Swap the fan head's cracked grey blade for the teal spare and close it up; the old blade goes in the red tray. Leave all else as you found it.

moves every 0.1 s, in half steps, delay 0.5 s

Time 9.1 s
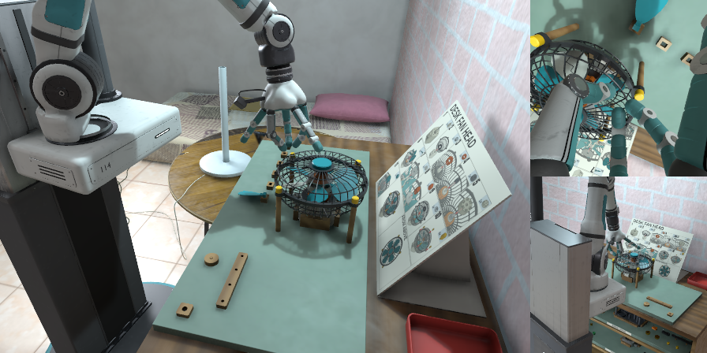C531 R518601452515598484566503576021t500481646i613463629m510514646r490514646l387463629e431474442

Ri502499498l498499498
hold
R497496497
Rt500500501
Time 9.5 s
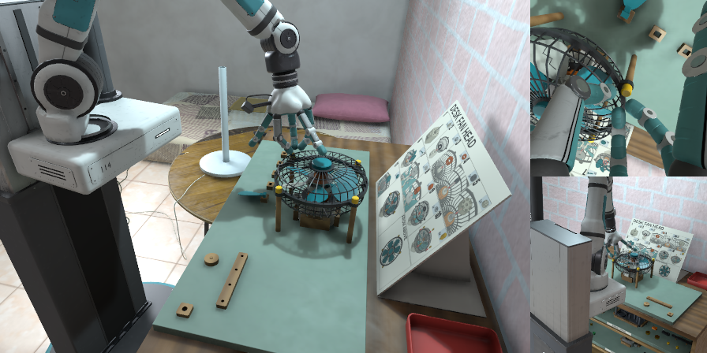C531 R519603454516597484566502575020t500481646i611464631m511514646r489514646l389464631e434475443

hold
R496498498
hold
hold
R498510504501500499500
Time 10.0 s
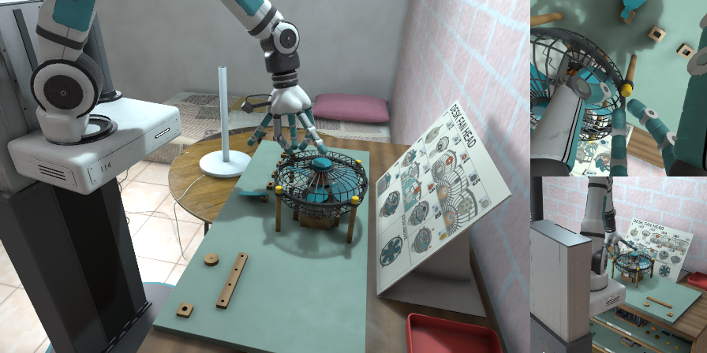C531 R519602453516597484566502575022t500481646i612463630m511515646r489515646l388463630e433475443

R497522508
R495526507
R497518503
R497508500
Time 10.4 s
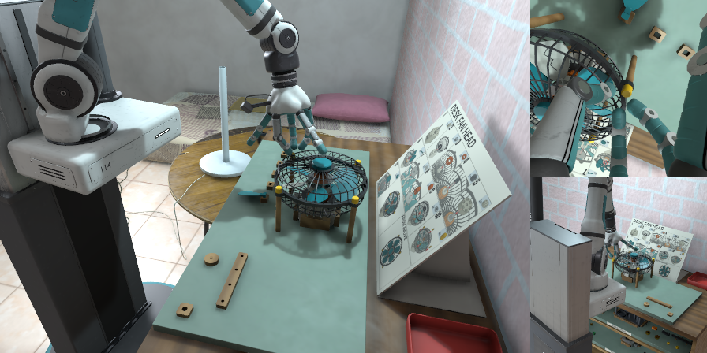C531 R518602453516597484566502575021t500481647i612463630m511515646r489515646l388463630e433475443

hold
hold
Rt500502500m500500501r501499500
Rt500505500m498497501r503496500
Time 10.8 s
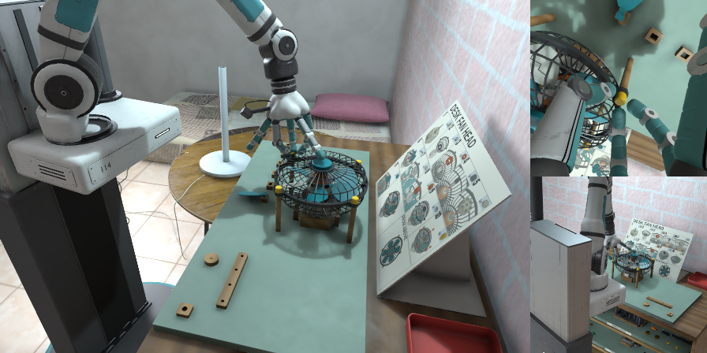C531 R518607455516597484566501575021t500481647i612463630m511515646r489515646l388463630e436476444

Rt500505500
Rt500504500m496495500r503496500
Rt500503498m497497498r502497498
Rt500512492i498501502m493490493r507490493l502501502
Rt500517489i494502505m491488490r509487490l506502505
